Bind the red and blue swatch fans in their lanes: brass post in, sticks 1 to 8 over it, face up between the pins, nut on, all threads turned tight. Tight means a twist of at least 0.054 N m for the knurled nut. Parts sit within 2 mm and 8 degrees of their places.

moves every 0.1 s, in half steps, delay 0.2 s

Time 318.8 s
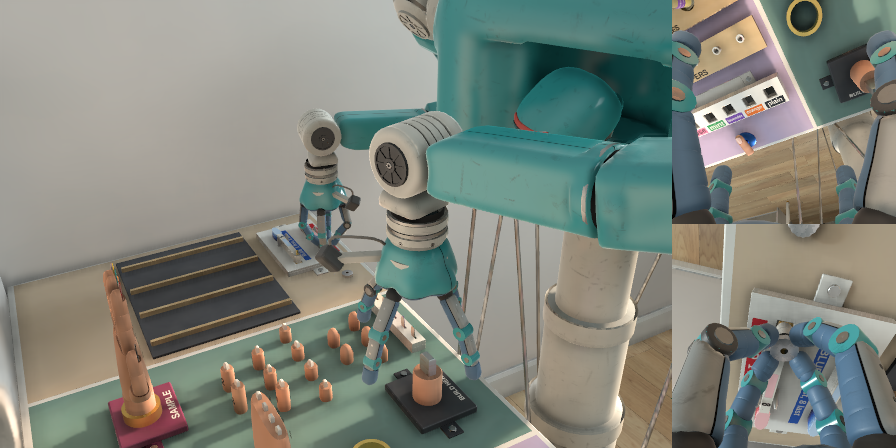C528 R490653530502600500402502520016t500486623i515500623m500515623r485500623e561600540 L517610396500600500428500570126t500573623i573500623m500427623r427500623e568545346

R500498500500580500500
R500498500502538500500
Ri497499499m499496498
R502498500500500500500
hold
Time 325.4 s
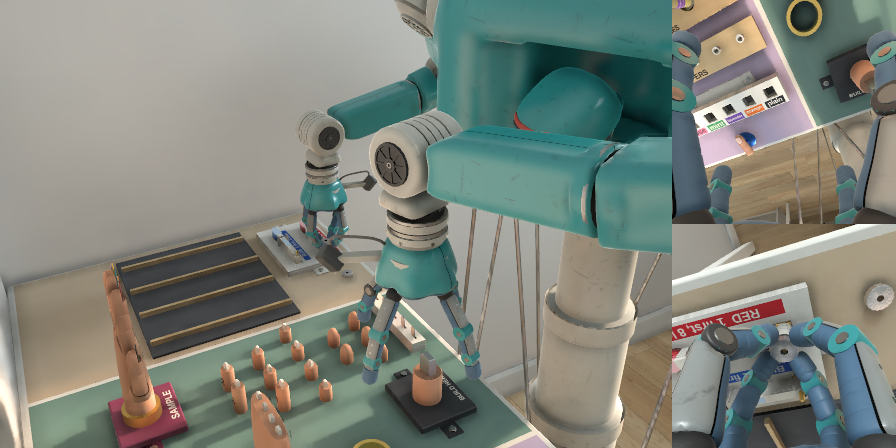C528 R490653530501600500436501423016t500486623i514500623m500515623r485500623e553584560 L517610396500600500428500570126t500573623i573500623m500427623r427500623e568545346

R500498500500604498500
R500498500500604500500e520550431
R502498500502602500500
R502498500500602500500
R500498502500602500500
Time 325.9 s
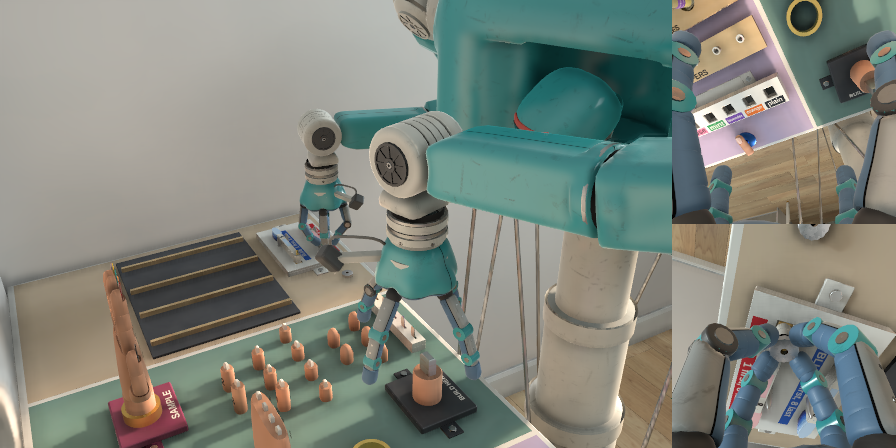C528 R490653530501600499401501511016t500486623i514500623m500515623r485500623e560598543 L517610396500600500428500570126t500573623i573500623m500427623r427500623e568545346

R500498502500604500500
R500498500500580498500
R500498500500538498500
R500498500502510500500
hold
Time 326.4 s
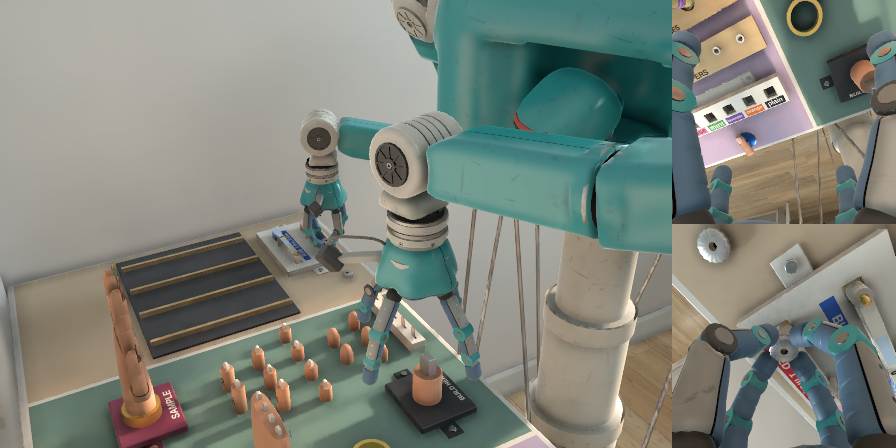C528 R490653530502600499441502581016t500486623i514500623m500515623r485500623e561608526 L517610396500600500428500570126t500573623i573500623m500427623r427500623e568545346

R502498500
hold
Rt500502499i498500499m500498499r502500499
Rt500501500i500500501m500500501r501500500
Rt500498500i502500500m500502500r498500500
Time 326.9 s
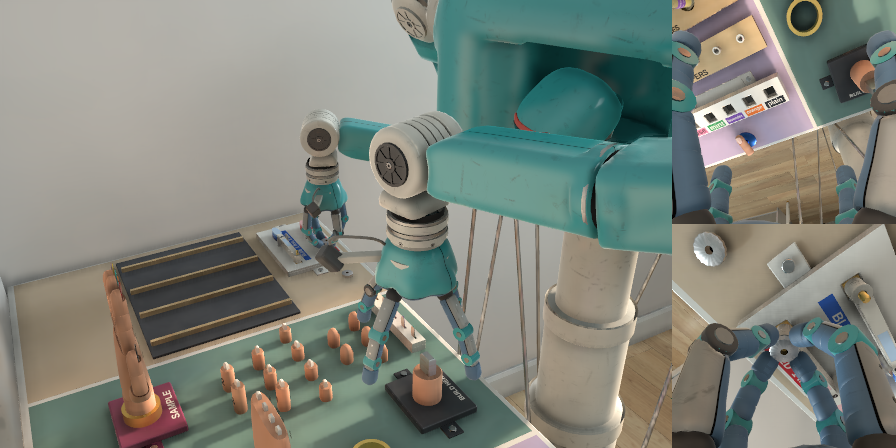C528 R490653530501600500443501582016t500486623i514500623m500515623r485500623e561608525 L517610396500600500428500570126t500573623i573500623m500427623r427500623e568545346

Rt500497500i503500500m500503500r497500500
hold
Rt500498500
Rt500498500i502500500
Rr499500500
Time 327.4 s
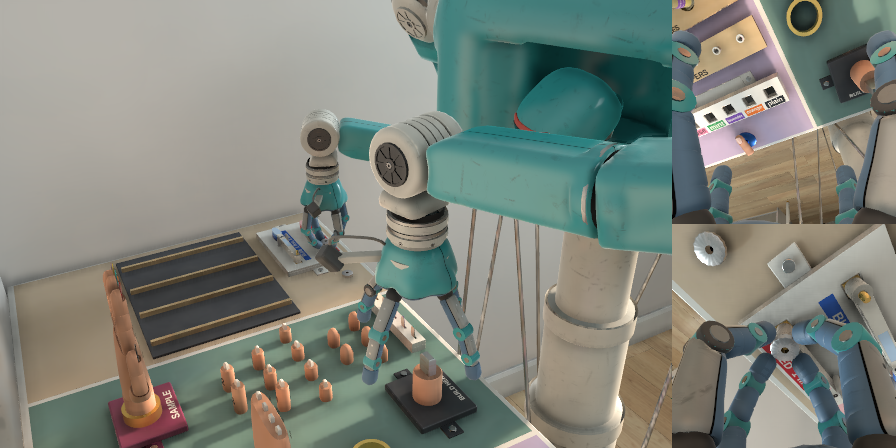C528 R490653530501600500443501582022t500483623i517500623m500518623r482500623e561608525 L517610396500600500428500570126t500573623i573500623m500427623r427500623e568545346

R500496500500476500500
R500496500500436500500
R500496502498408500500
R500496502498398500500
R500496500500396502500
R500496498500398502500
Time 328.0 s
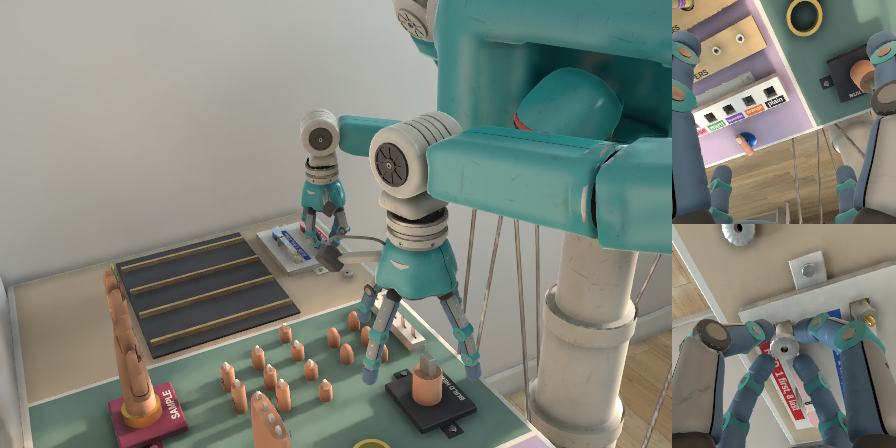C528 R490653530502600500415501552024t500481623i519500623m500519623r481500623e561604533 L517610396500600500428500570126t500573623i573500623m500427623r427500623e568545346

R500496500500398500500e485456562
R500498500498398500500
R500498500498396500500
R500498500500396500500
R500498500500398500500
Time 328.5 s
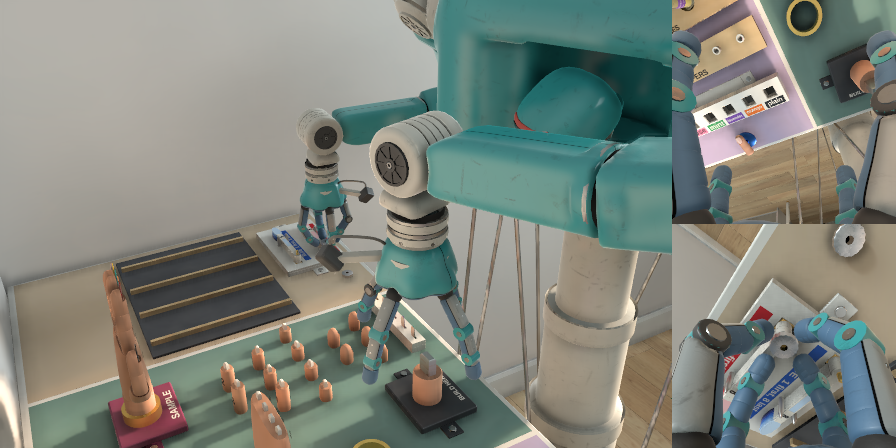C528 R490653530502600500409502459024t500481623i519500623m500519623r481500623e558592551 L517610396500600500428500570126t500573623i573500623m500427623r427500623e568545346

R500498500500398500500e466450546
R502498502500398502500
R502498500498396500500
R500498500498396500500
R500498500500398500500e451448529
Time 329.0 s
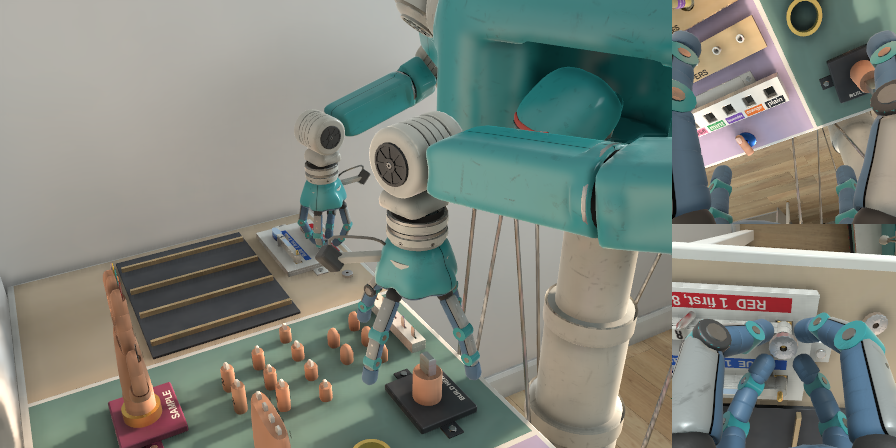C528 R490653530501600501482501402024t500481623i519500623m500519623r481500623e548577566 L517610396500600500428500570126t500573623i573500623m500427623r427500623e568545346

R502496500500398500500
R500496500500398500500
R500498502500396502500e440444516
R500500502498398500500
R502500500500398500500e436452503
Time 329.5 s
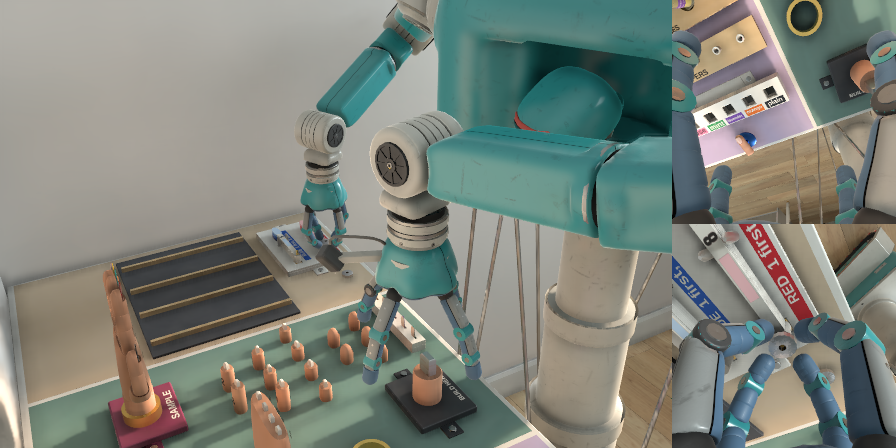C528 R490653530501600501572500430024t500481623i519500623m500519623r481500623e533561574 L517610396500600500428500570126t500573623i573500623m500427623r427500623e568545346

R502500500500398500500
R500500500500396500500e432452494
R498498500500396500500
R500498500498420500500
R500498500498462500500
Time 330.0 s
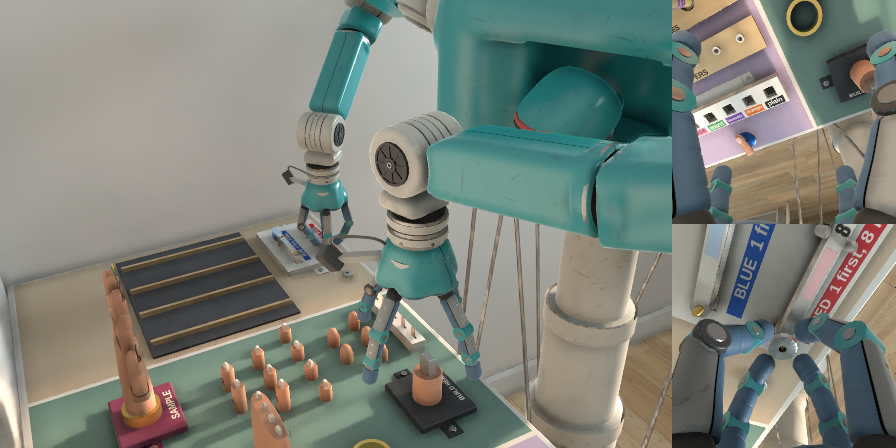C528 R490653531500600501598499519024t500481623i519500623m500519623r481500623e515548574 L517610396500600500428500570126t500573623i573500623m500427623r427500623e568545346

R502498502
hold
R500498500500500500500
Rt500505500i495500500m500496500r505500500
hold
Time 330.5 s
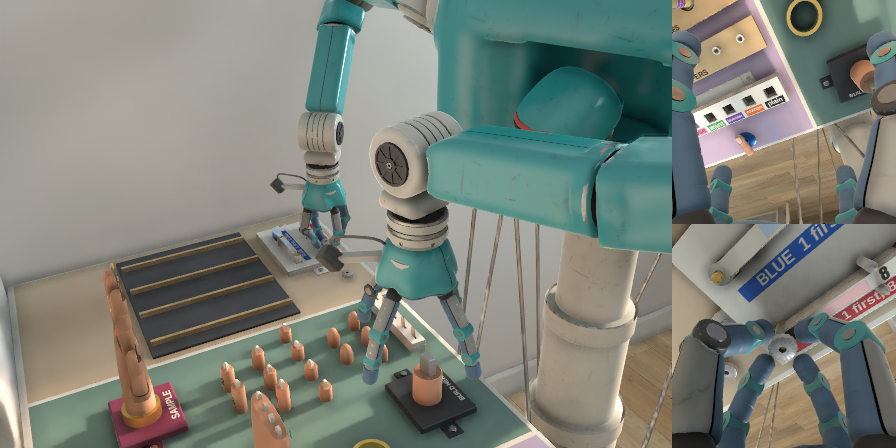C528 R490653531501600500585499553024t500481623i519500623m500519623r481500623e507543572 L517610396500600500428500570126t500573623i573500623m500427623r427500623e568545346

Rt500505500i495500500m500495500r505500500
Rt500505500i495500500m500495500r505500500
Rt500502499i497500499m500497499r504500499
Rt500503498i494500497m500495497r506500497
R502498500500524500500e525512509
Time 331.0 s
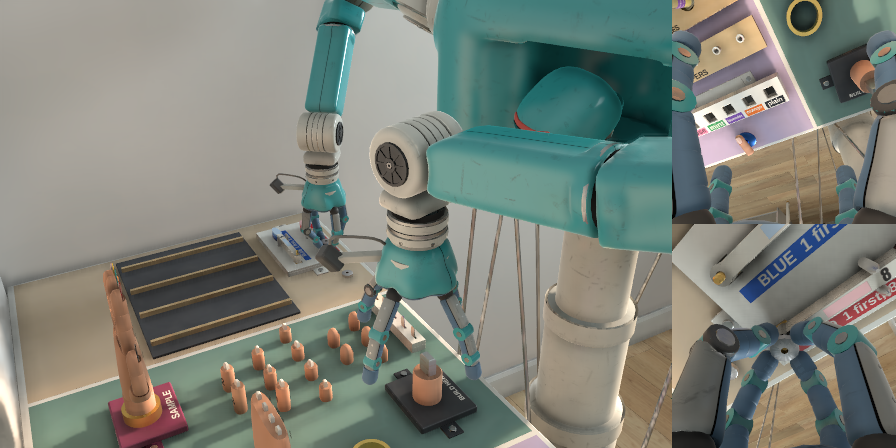C528 R490653530501600500585499553017t500486624i515500624m500516624r485500624e507543572 L517610396500600500428500570126t500573623i573500623m500427623r427500623e568545346

R502498500500564500500i495500497
R502498500500592500500e569546514
R502498500500602500500
R500498500500602500500e573552504
R500498500502604500500
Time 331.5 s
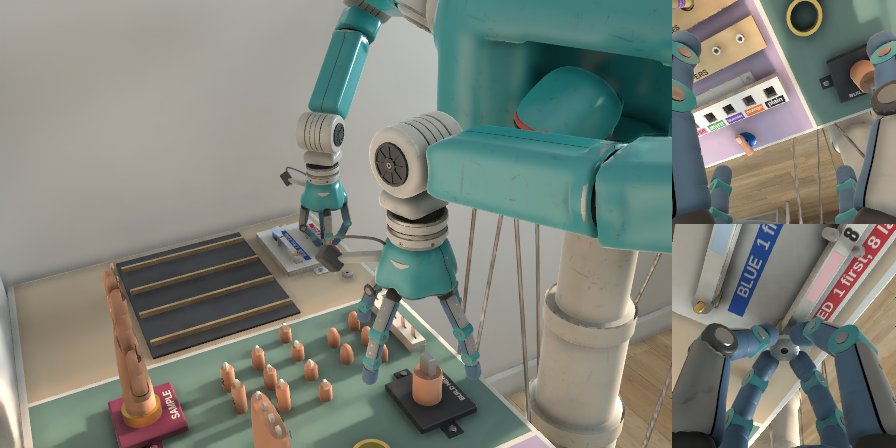C528 R490653530501600500600499505016t500485623i515500623m500515623r485500623e516549574 L517610396500600500428500570126t500573623i573500623m500427623r427500623e568545346

R500498500502604500500e569558491
R500498500500602500500
R500498500500604500500
R500498500500604500500e560558473
R500498500500604500500
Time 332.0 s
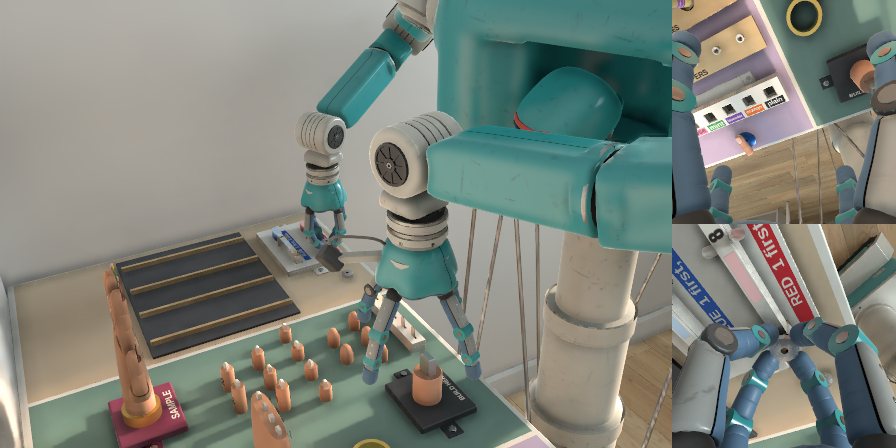C528 R490653530501600501553500415016t500486623i515500623m500515623r485500623e537566572 L517610396501600500428500570126t500573623i573500623m500427623r427500623e568545346

R500498500500602500500
R500498502500602498500e547558460
R500498500500602500500
R500498500500604500500
R500498500500604500500
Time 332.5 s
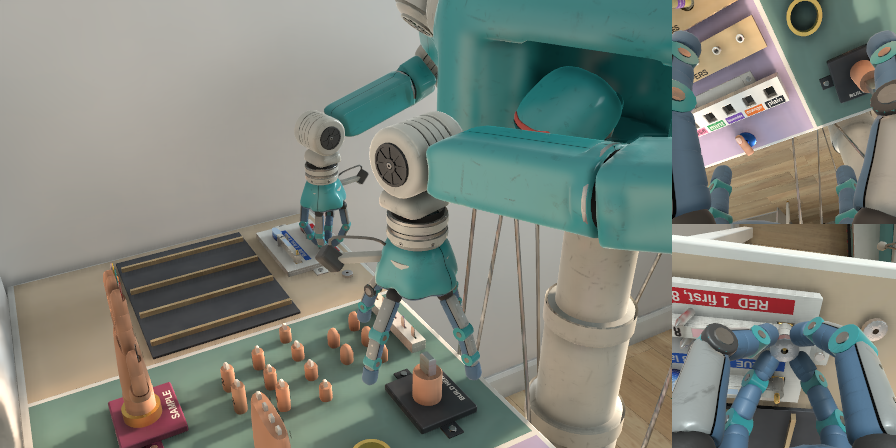C528 R490653530502600500469501405016t500486623i515500623m500515623r485500623e549578565 L517610396501600500428500570126t500573623i573500623m500427623r427500623e568545346

R500498500500602498500
R500498500500602498500e527554438
R500498500500604500500
R502498500502604500500
R502498500502604500500
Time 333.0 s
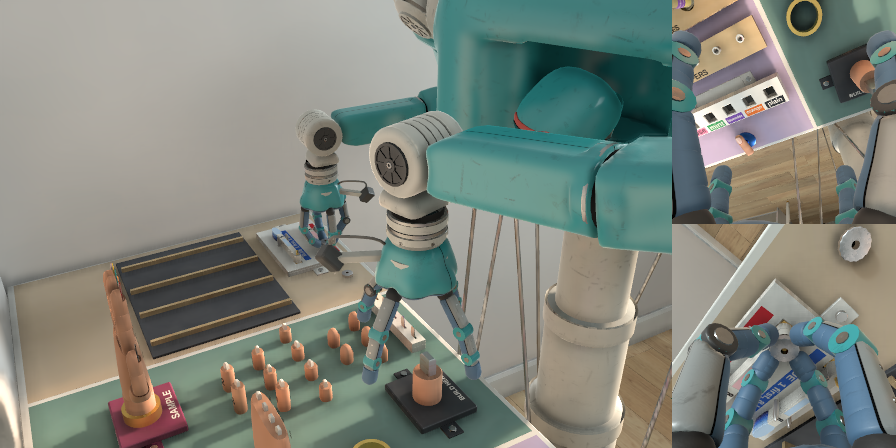C528 R490653530502600500404502472016t500486623i515500623m500515623r485500623e558593550 L517610396500600500428500570126t500573623i573500623m500427623r427500623e568545346

R500498500500602500500
R500498500500602500500
R500498500500602500500
R500498500500578500500
R500498500500538500500
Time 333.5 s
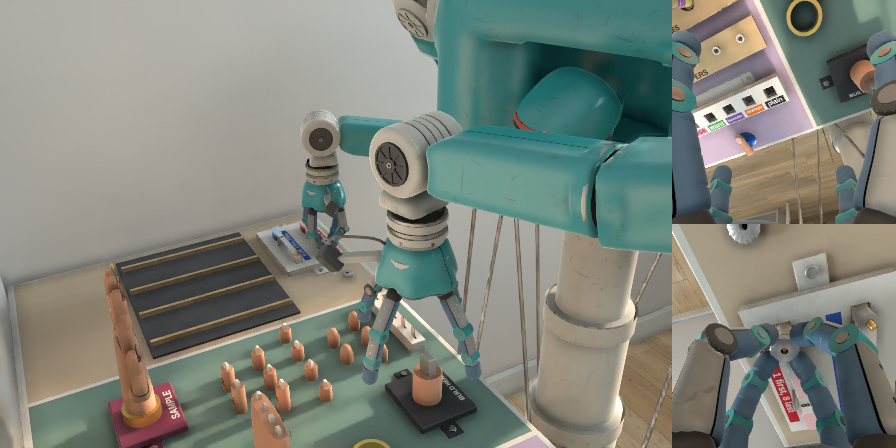C528 R490653530501600499430501571016t500486623i515500623m500515623r485500623e561606528 L517610396500600500428500570126t500573623i573500623m500427623r427500623e568545346

hold
hold
hold
Ri496499499m500497499r504499498
Rt500501500i499500500m500499500r501500500
Rt500499500i501500500m500501500r499500500
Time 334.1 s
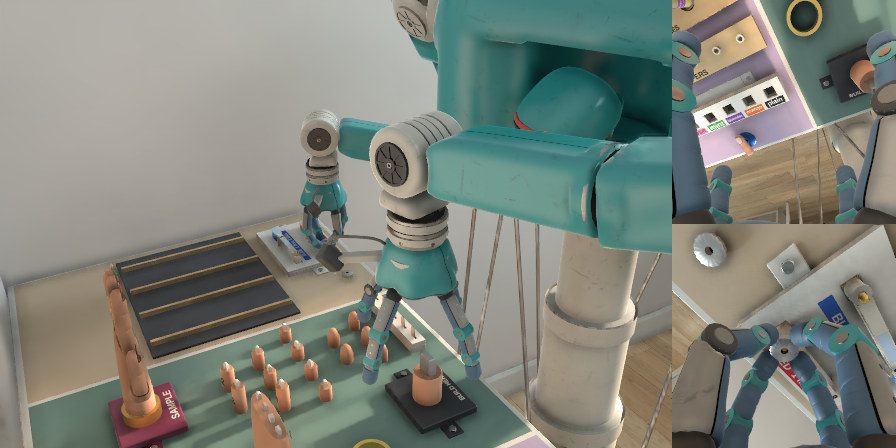C528 R490653530501600499442501582016t500486623i515500623m500515623r485500623e561608524 L517610396500600500428500570126t500573623i573500623m500427623r427500623e568545346

Rt500498500i502500500m500502500r498500500
Rt500496500i503500500m500503500r497500500
Rt500497500
Rm500501500r497500500
Rm500501500
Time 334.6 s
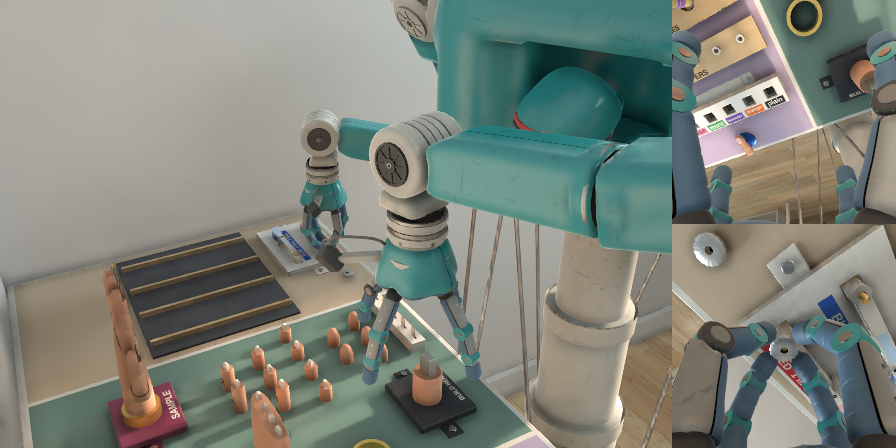C528 R490653530501600499442501582022t500483623i517500623m500518623r483500623e561608524 L517610396500600500428500570126t500573623i573500623m500427623r427500623e568545346

R502498502500494500500
R500496502500458500500
R500494500500418500500
R500494500500400500500
R500496500500398500500
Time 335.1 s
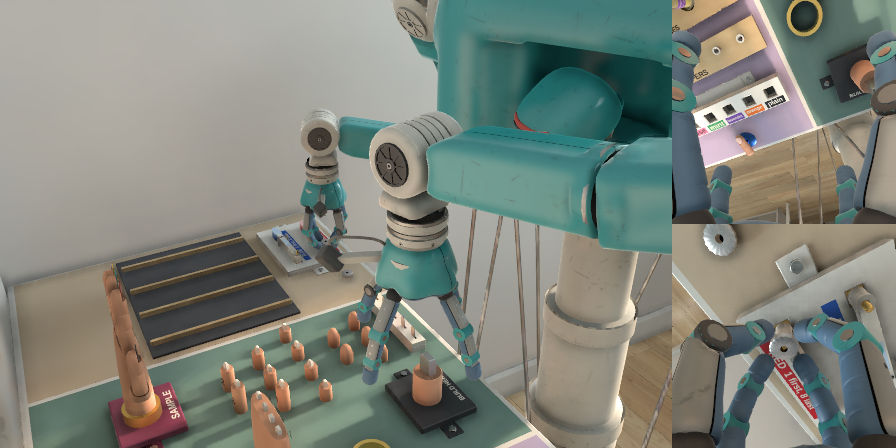C528 R490653530501600500426501567024t500481623i518500624m500519623r481500623e561607527 L517610396500600500428500570126t500573623i573500623m500427623r427500623e568545346

R500496500500398500500
R500498500500398500500e490458561
R500498500498398500500
R502498500498398500500
R502498500500398500500
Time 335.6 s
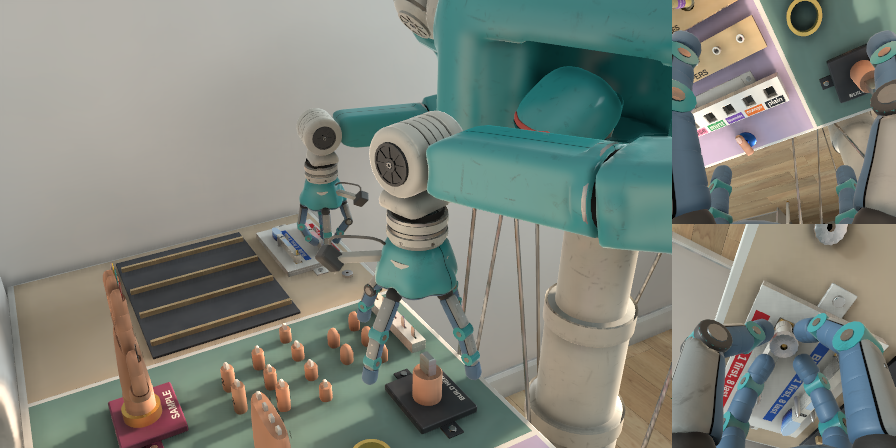C528 R490653530502600501403502477024t500481623i519500624m500519623r481500623e559596546 L517610396500600500428500570126t500573623i573500623m500427623r427500623e568545346

R500498500500398502500
R500498500498398502500e467450551
R500498500498398500500
R500496500500398500500
R500496502500398500500e456446536
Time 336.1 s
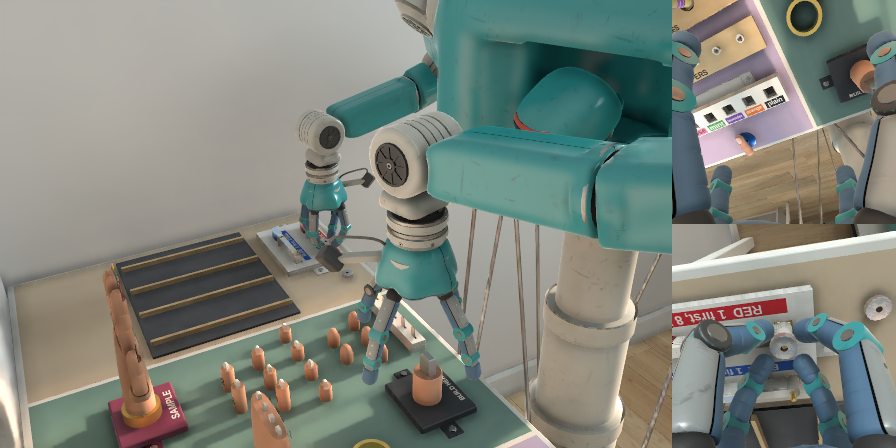C528 R490653530501600501463501407024t500481623i519500624m500519623r481500623e552582562 L517610396500600500428500570126t500573623i573500623m500427623r427500623e568545346

R502498500500398500500
R500498500500398502500
R500498500500398500500
R500498500500398500500e441448519
R502498502500396500500
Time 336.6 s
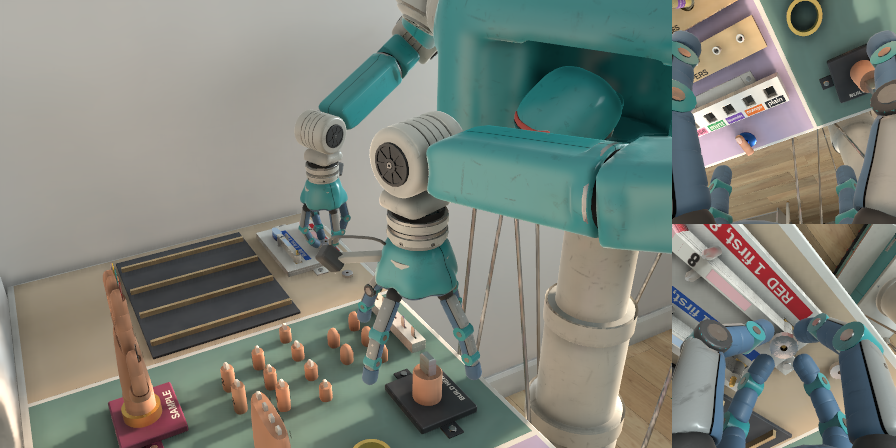C528 R490653530501600501555501416024t500481623i519500624m500519623r481500623e539567572 L517610396500600500428500570126t500573623i573500623m500427623r427500623e568545346

R502498500498398500500e439450508
R500500500498398500500
R500500502500398500500
R500498502500396500500e432452493
R500498500500404500500
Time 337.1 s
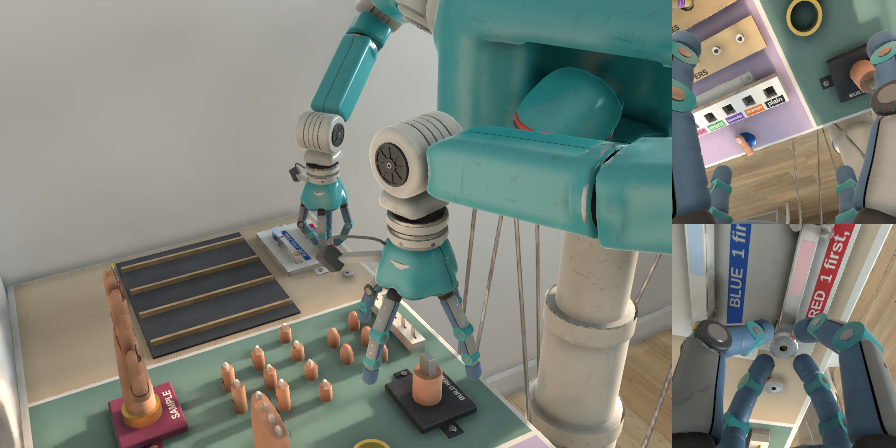C528 R490653530501600501600499497024t500481623i519500624m500519623r481500623e522553575 L517610396500600500428500570126t500573623i573500623m500427623r427500623e568545346

R500498500500440502500
R500498500
hold
hold
Rt500505500i494500500m500495500r506500500
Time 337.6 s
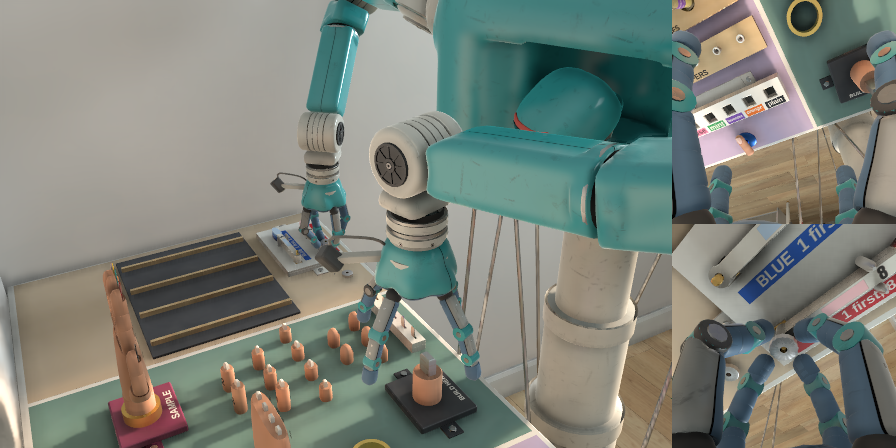C528 R490653531500600501586500551024t500481623i519500624m500519623r481500623e509544573 L517610396500600500428500570126t500573623i573500623m500427623r427500623e568545346

hold
Rt500506500i494500500m500495500
Rt500502500r504500500
Rt500504498i493500497m500494498r506500497
Ri493500496m500494497r507500496
R500498500500522500500
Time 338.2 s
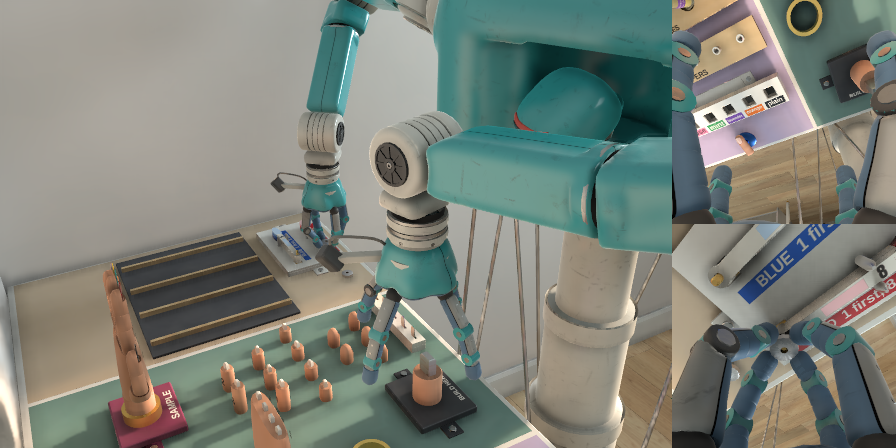C528 R490653531500600501586500551017t500485624i515500625m500516624r484500624e509544573 L517610396500600500428500570126t500573623i573500623m500427623r427500623e568545346

R500500500500562500500i494500497r506500497
R502500500500592500500e565546511
R502498500500602500500
R502498500500604500500e573554502
R500498500500604500500
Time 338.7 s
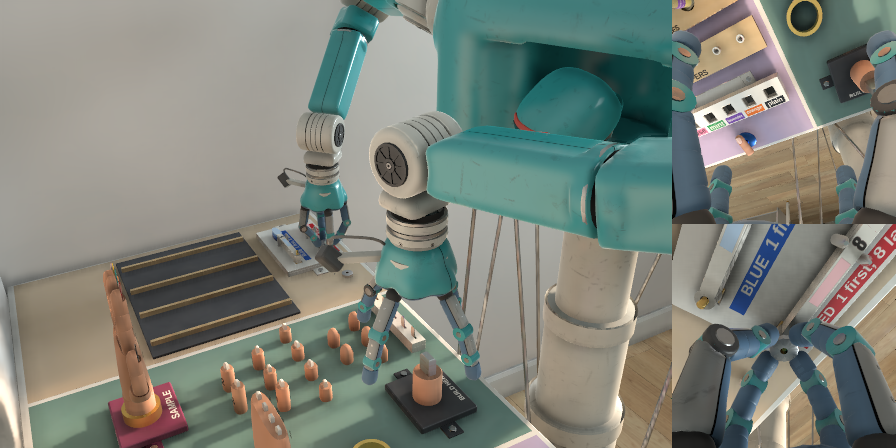C528 R490653530500600501599500513016t500486623i514500624m500515623r485500623e517549574 L517610396501600500428500570126t500573623i573500623m500427623r427500623e568545346

R500498500500602500500e567558489
R500498500500602500500
R500498500500602500500
R500498500500602500500e556556475
R500498500500602500500
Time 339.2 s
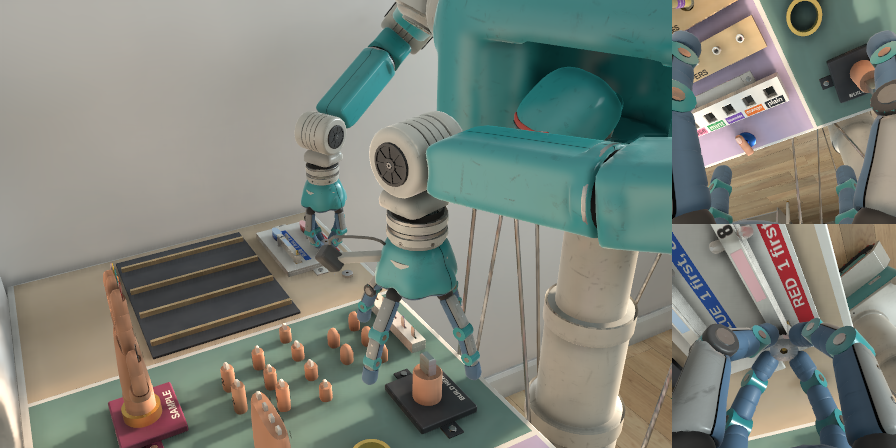C528 R490653530501600501567500425016t500486623i514500624m500515623r485500623e535564573 L517610396501600500428500570126t500573623i573500623m500427623r427500623e568545346

R500498500500602500500
R500498500500602500500e547558456
R500498500500604500500
R500498500500604500500
R500498500500602498500
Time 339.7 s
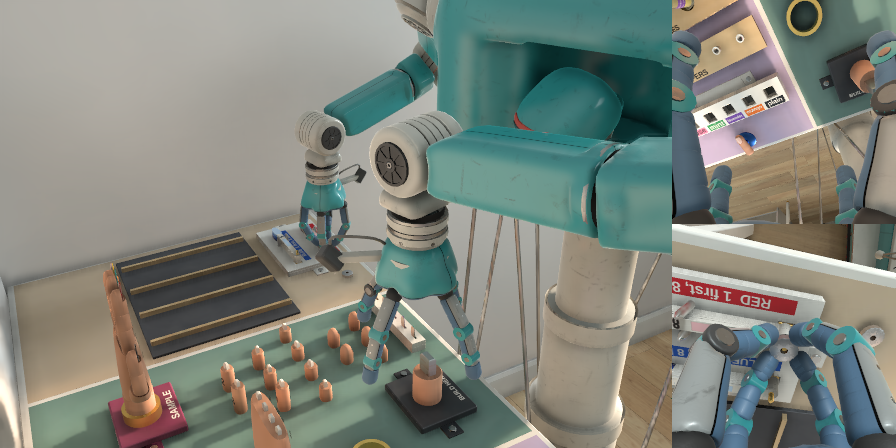C528 R490653530501600501477501403016t500486623i514500624m500515623r485500623e549579564 L517610396500600500428500570126t500573623i573500623m500427623r427500623e568545346

R500498500500602498500e530554443
R500498500500602500500
R500498500502602500500
R500498502502602500500
R500498502500602500500
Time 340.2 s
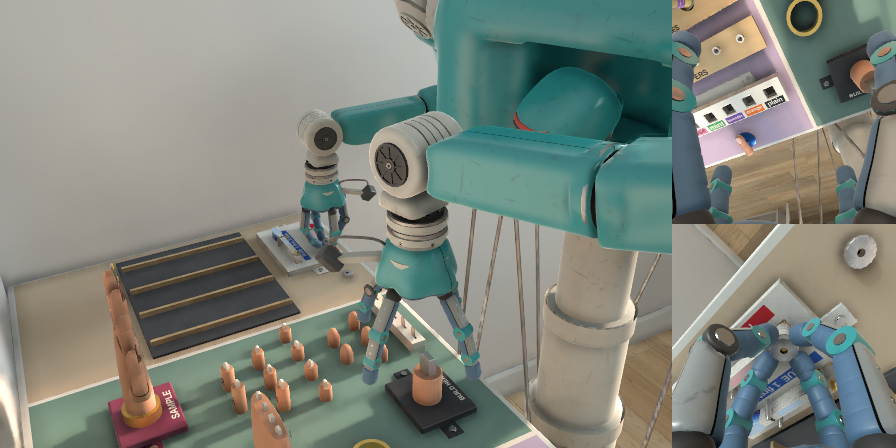C528 R490653530502600500407501464016t500486623i514500624m500515623r485500623e558593549 L517610396501600500428500570126t500573623i573500623m500427623r427500623e568545346

R502498500500602500500
R502498500500604500500
R500498500500602500500
R500498500500580498500
R500498500500540498500
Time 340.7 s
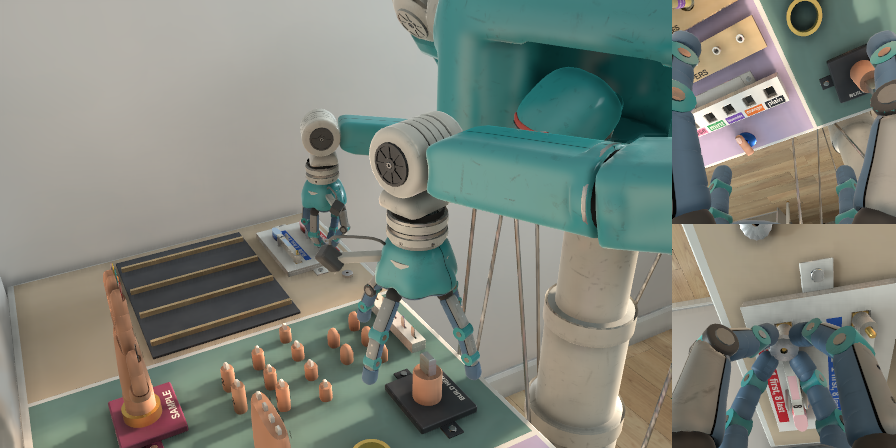C528 R490653530501600499417501556016t500486623i514500624m500515623r485500623e561605531 L517610396500600500428500570126t500573623i573500623m500427623r427500623e568545346

hold
hold
hold
Ri496500498m500496498r504500498
Rt500501499i499500499m500499499r501500499
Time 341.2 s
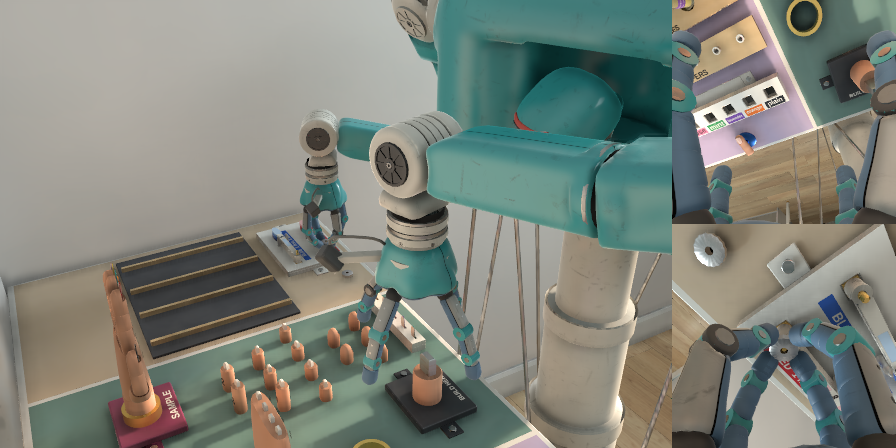C528 R490653530502600499443502582016t500486623i514500624m500515623r485500623e561608524 L517610396500600500428500570126t500573623i573500623m500427623r427500623e568545346

Rt500499500i501500500m500501500r499500500
Rt500498500i502500500m500502500r498500500
Rt500496500i503500500m500503500r497500500
Ri503500500m500504500r497500500
Rt500497500i504500500m500502500
Rr499500500
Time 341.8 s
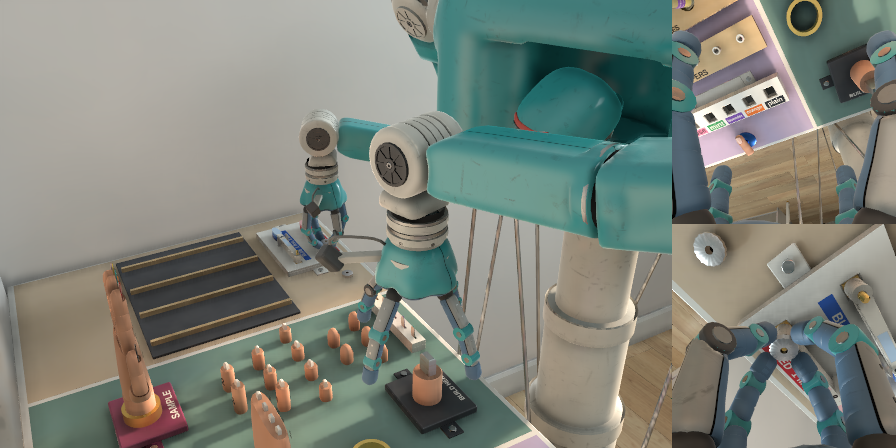C528 R490653530502600499443502582020t500483623i516500624m500517623r483500623e561608524 L517610396500600500428500570126t500573623i573500623m500427623r427500623e568545346

R502498500500492500500i501500500
R500496500500458502500
R500496500500420502500e505476548
R500496500500402500500
R500496500500400500500
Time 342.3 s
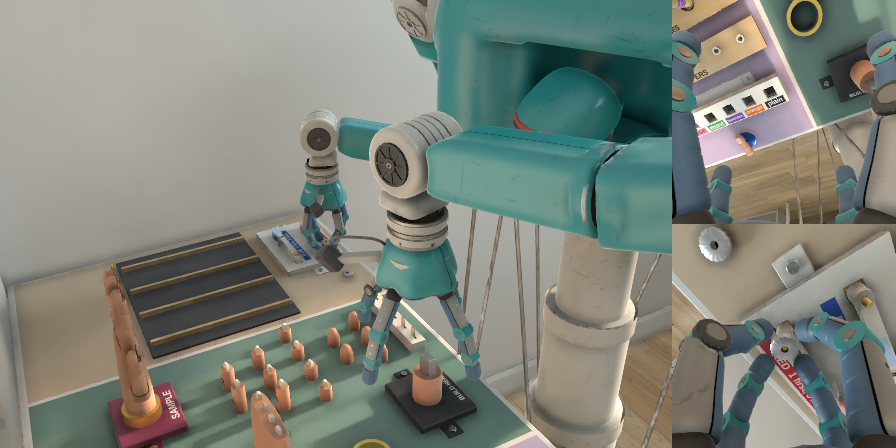C528 R490653530501600499432501574025t500481623i519500624m500519623r481500623e561607527 L517610396500600500428500570126t500573623i573500623m500427623r427500623e568545346

R500496500500400500500
R500496500498400500500
R502498500498400500500
R502498500500398502500
R500498500500398502500
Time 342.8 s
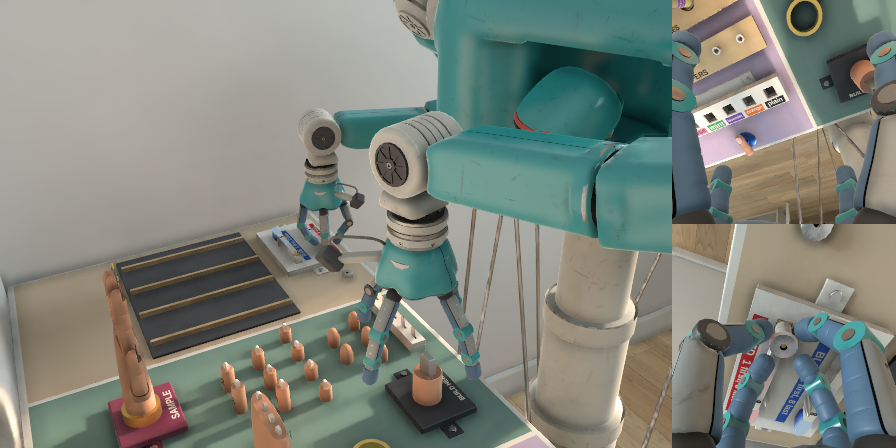C528 R490653530502600500401502489025t500481623i519500624m500519623r481500623e559597545 L517610396500600500428500570126t500573623i573500623m500427623r427500623e568545346

R500498500500400500500e471452553
R500498502498400500500
R500498500498400500500
R502498500500400500500e461450541
R500496500500398500500
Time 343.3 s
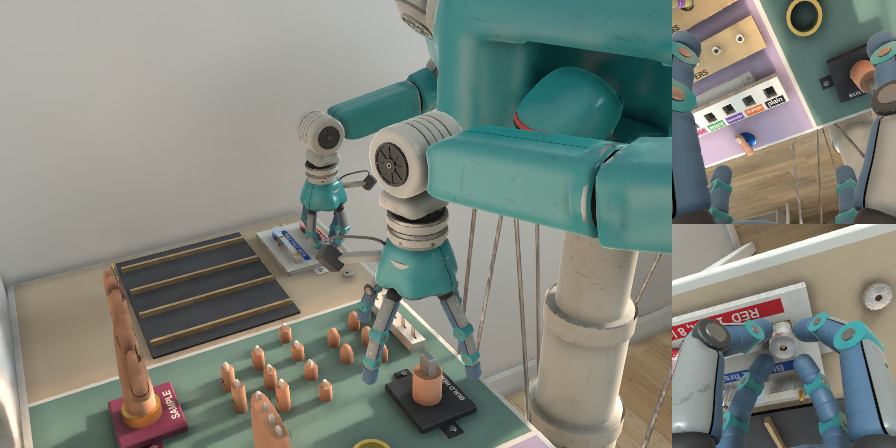C528 R490653530501600501451501413025t500481623i519500624m500519623r481500623e552583561 L517610396500600500428500570126t500573623i573500623m500427623r427500623e568545346

R500496500500398500500
R500498502500398502500e451444531
R500498500498400502500
R502498500500400500500e445448520
R502498500500398500500
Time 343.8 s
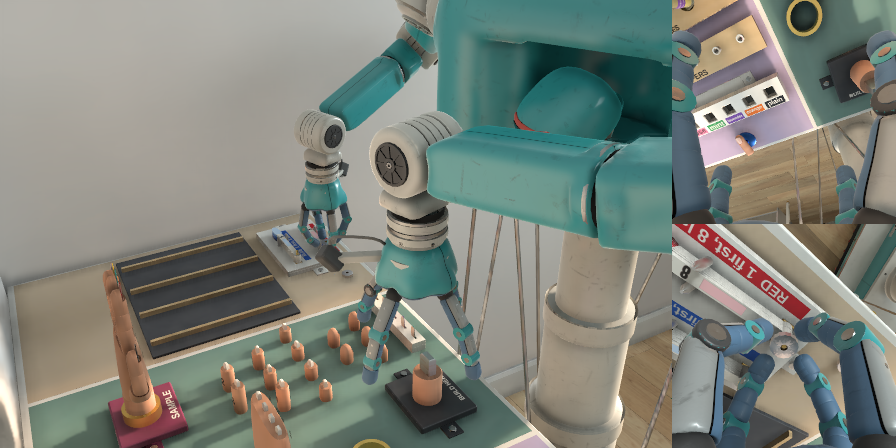C528 R490653530501600501544501410025t500481623i519500624m500519623r481500623e540568571 L517610396500600500428500570126t500573623i573500623m500427623r427500623e568545346

R500500500500400500500e441452511
R500500502500400500500
R500500502500400500500
R500498500500398500500e432452494
R500498500500406500500
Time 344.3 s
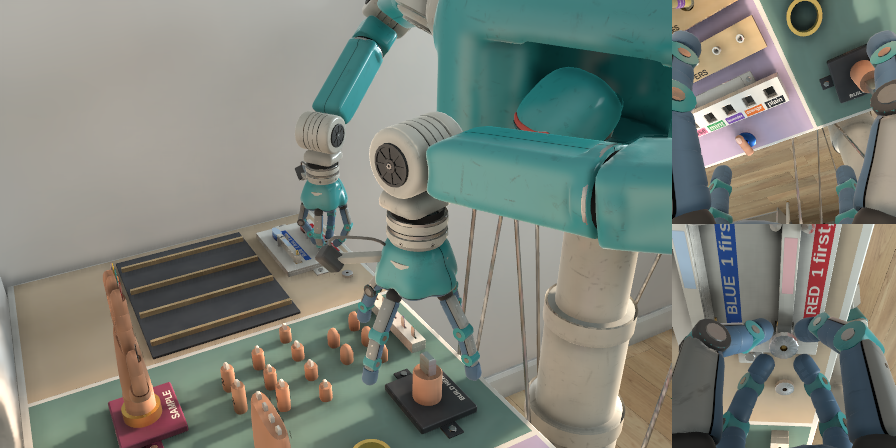C528 R490653530500600501598500482025t500481623i519500624m500519623r481500623e523554575 L517610396500600500428500570126t500573623i573500623m500427623r427500623e568545346

R502498500498442500500
R500498500498480500500
hold
R500498500500500500500
Rt500505500i495500500m500496500r505500500
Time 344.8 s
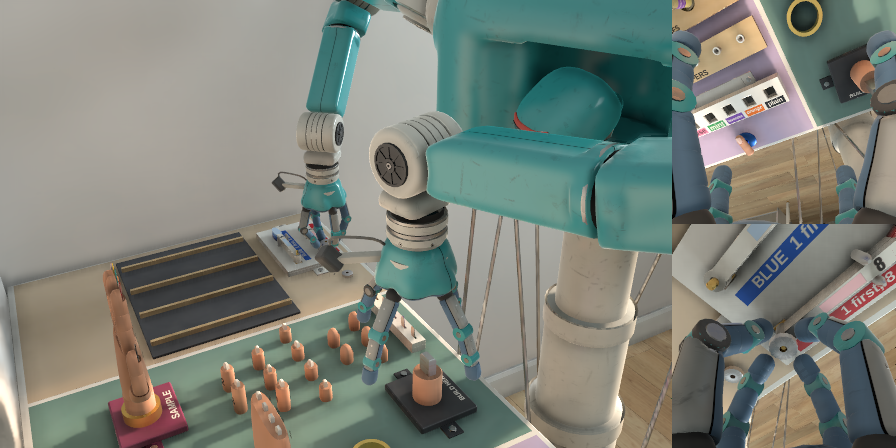C528 R490653531501600500589499545025t500481623i519500624m500519623r481500623e510545573 L517610396500600500428500570126t500573623i573500623m500427623r427500623e568545346

Rt500506500i494500500m500495500r506500500
Ri494500500m500495500
Rt500506500i493500500m500495500r506500500
Rt500503499i496500498m500497499r504500498
Rt500504497i493500496m500494497r507500496
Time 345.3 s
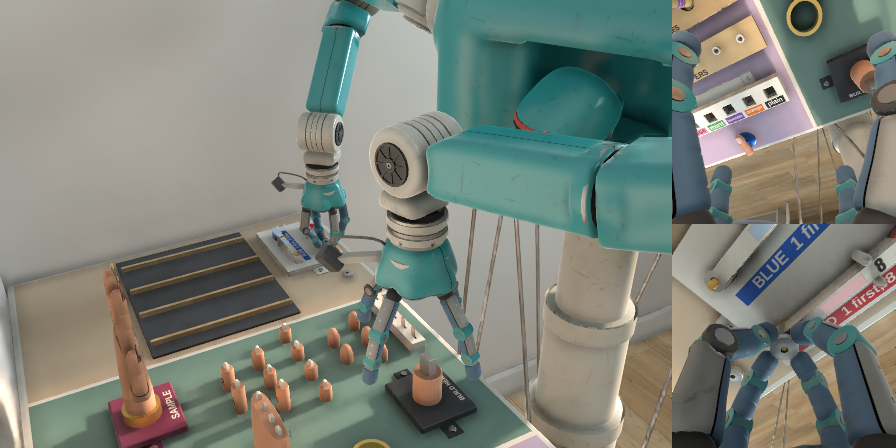C528 R490653530501600501589499545018t500485624i515500624m500516624r484500624e510545573 L517610396500600500428500570126t500573623i573500623m500427623r427500623e568545346

R502498500500508500500
R502498500500544500500r506500497e537526507
R500498500500584500500
R502498500500602500500
R500498500500606500500e575554503
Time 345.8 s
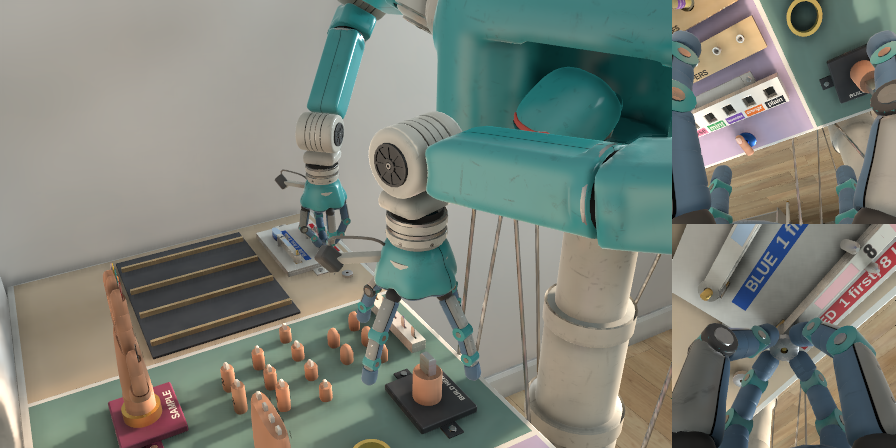C528 R490653530501600501597499524016t500486623i514500623m500515623r485500623e513547574 L517610396501600500428500570126t500573623i573500623m500427623r427500623e568545346

R500498500500606500500
R500500500502606500500e569560489
R500500500502606500500
R500498500500606500500e564560476
R500498502500606500500
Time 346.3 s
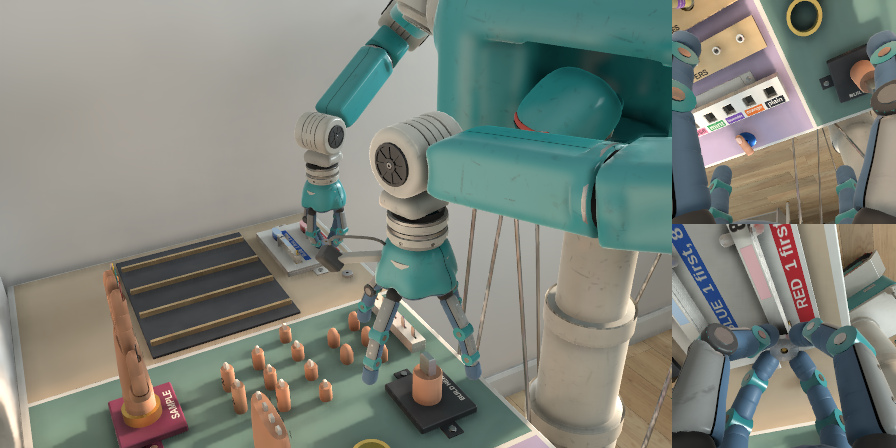C528 R490653530501600501573500431016t500486623i514500623m500515623r485500623e532561574 L517610396501600500428500570126t500573623i573500623m500427623r427500623e568545346

R500498500500606500500
R500498500500606500500e551558461
R500498500500604498500
R502498500500606498500
R500498500500598500500e538554451
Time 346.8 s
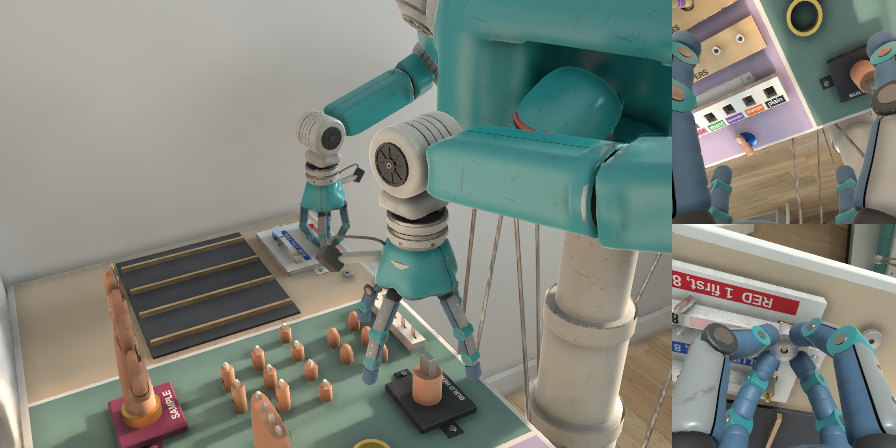C528 R490653530501600501482501402016t500486623i514500623m500515623r485500623e548577566 L517610396500600500428500570126t500573623i573500623m500427623r427500623e568545346

R500498500500562500500
hold
hold
R500498500500500500500
hold
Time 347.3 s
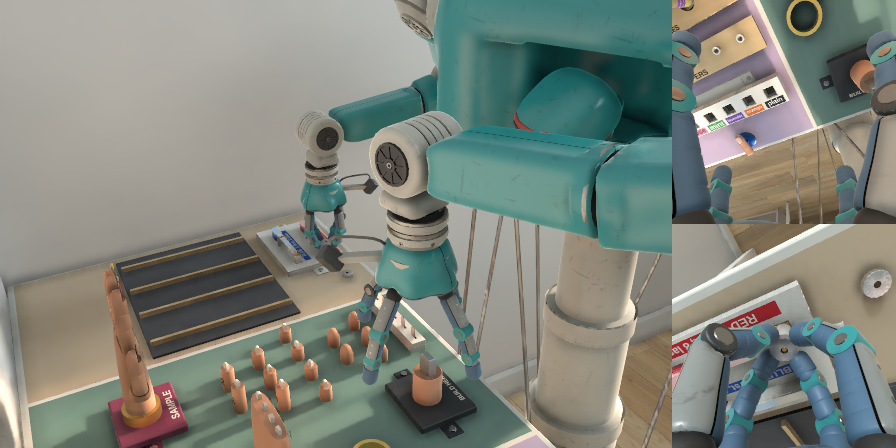C528 R490653530502600500431501427016t500486623i514500623m500515623r485500623e555588556 L517610396500600500428500570126t500573623i573500623m500427623r427500623e568545346

R502498500500504500500i492500497m500493497r508500497
R502498502500526500500t500505498i491500496m500492496r509500496
R500498502500552500500m500491496
R500498500500562500500
R500498500500564500500m500492496
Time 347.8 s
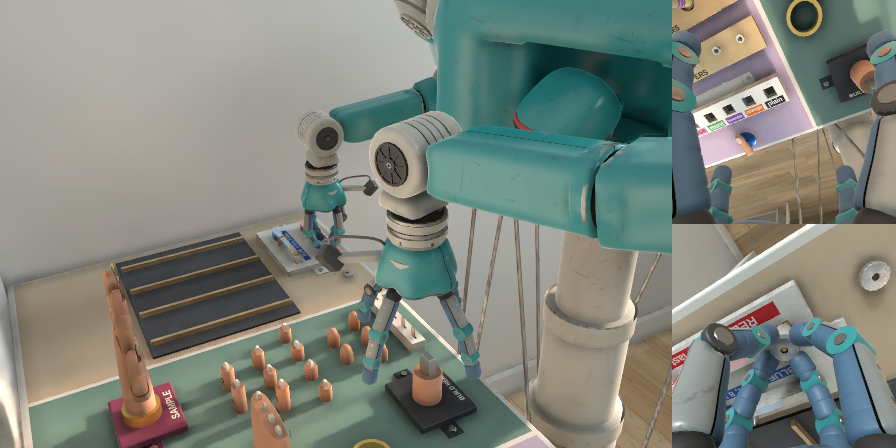C528 R490653530502600500422501438016t500486623i514500624m500515623r486500623e556589555 L517610396500600500428500570126t500573623i573500623m500427623r427500623e568545346

R500498500500566500500
R500498500502566500500e513534454
R502498500502564500500
R500498500500566500500
R500498500500566500500
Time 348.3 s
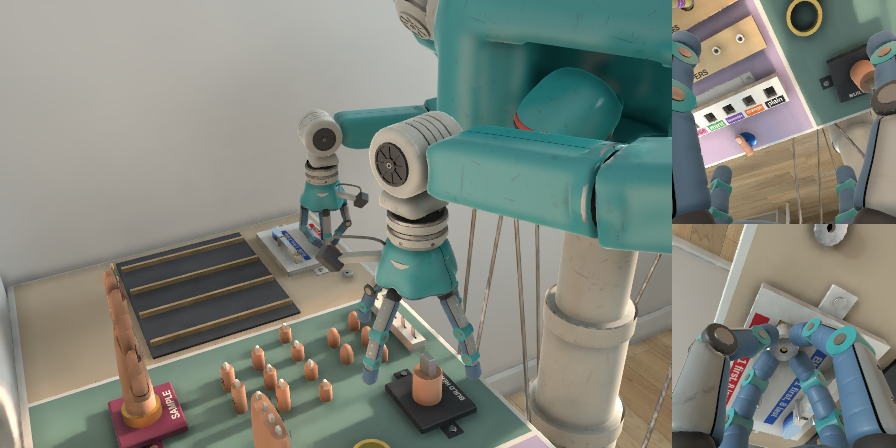C528 R490653530501600500400501494015t500486623i514500623m500514623r486500623e560597545 L517610396500600500428500570126t500573623i573500623m500427623r427500623e568545346

R502498500500566500500
R502496500500566498500
R500498502500560498500
R500498500500538500500
hold
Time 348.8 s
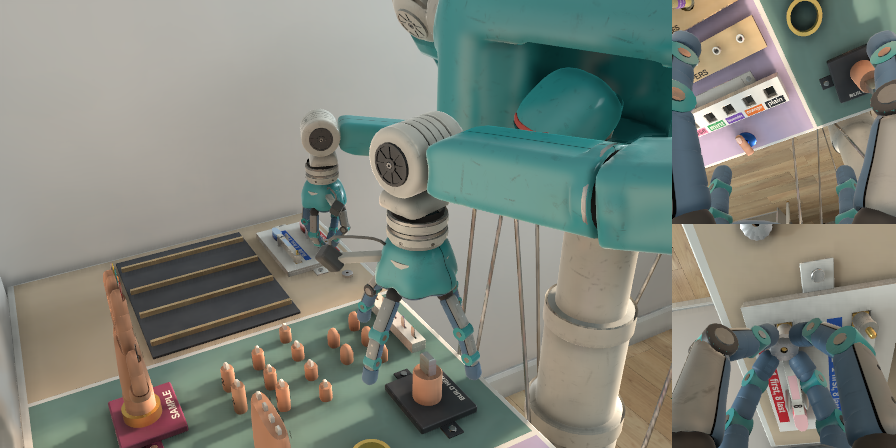C528 R490653530502600500415502553015t500486623i514500623m500515623r486500623e561604533 L517610396500600500428500570126t500573623i573500623m500427623r427500623e568545346

hold
Rt500504499i493499497m500495498r507499497
Rt500501499i498500499m500498499r502500499
Rt500499500i501500500m500501500r499500500
Rt500498500i502500500m500502500r498500500
Rt500497500i503500500m500503500r497500500
